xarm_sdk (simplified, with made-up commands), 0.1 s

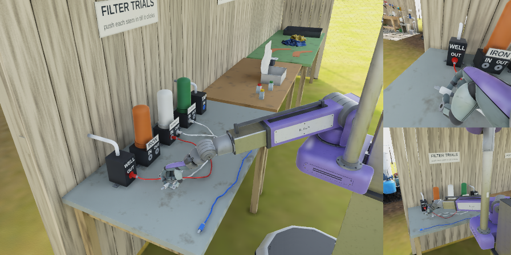R 513 585 51, -3 51 -86, 100 5 0, 0, tips 19 36 104, 19 60 104, 7 31 69, -8 28 63, -17 31 54. Base. Camera -135 1237 837, 55 -68 -48, -78 -62 -1
arm.set_servo_cartesian([513.3, 585.3, 51.4, -179.8, -30.6, 92.5])
arm.set_gripper_position(0)
arm.move_thumb(18.6, 36.0, 103.9)
arm.move_index(18.7, 60.2, 104.5)
arm.move_middle(6.8, 30.8, 69.3)
arm.move_ring(-7.9, 27.8, 62.7)
arm.move_little(-16.9, 30.9, 54.1)
base.move(0.0, 0.0, 0.0)

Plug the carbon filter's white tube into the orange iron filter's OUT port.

arm.set_servo_cartesian([553.6, 550.8, 62.5, -179.9, -30.1, 77.3])
arm.set_gripper_position(4)
arm.move_thumb(20.1, 55.5, 90.4)
arm.move_index(23.6, 38.1, 86.9)
arm.move_middle(6.8, 31.4, 68.8)
arm.move_ring(-8.0, 28.0, 61.8)
arm.move_little(-16.7, 30.9, 56.0)
base.move(0.2, 0.1, 0.0)
